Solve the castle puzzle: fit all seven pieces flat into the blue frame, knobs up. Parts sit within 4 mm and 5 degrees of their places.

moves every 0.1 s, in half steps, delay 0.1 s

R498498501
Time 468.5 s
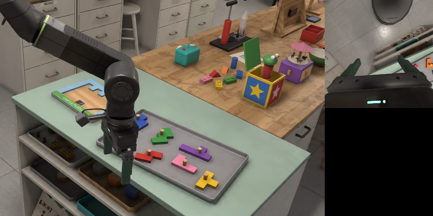C531 R487669449500600500456500590110e410559458

B505501502
B518503508
B533506515
B543507519
B544507520
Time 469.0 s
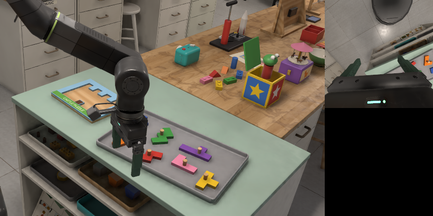C531 R497669461500600500452500588110e420559468

B537506517
R495498498 B523504510
hold
hold
hold
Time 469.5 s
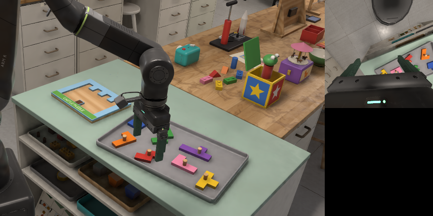C531 R505669472500600500449500586110e428559476

hold
hold
hold
hold
R510504509500504500460
R526512520500510500460
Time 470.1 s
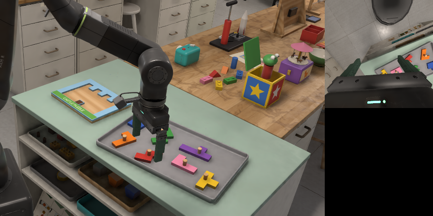C531 R506669472500600500450500586110e429560476

R546526537500516500460
R565534553500524500500
R583544565500530500500
R592552570501532497460
R595558571501534497463
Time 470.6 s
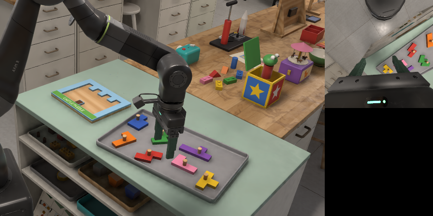C531 R523678486499600500469500595070e449570484

R593562572502534499500
R590566571502532499500
R586570566499530498500
R577570559499528498500
R564570549501524497500
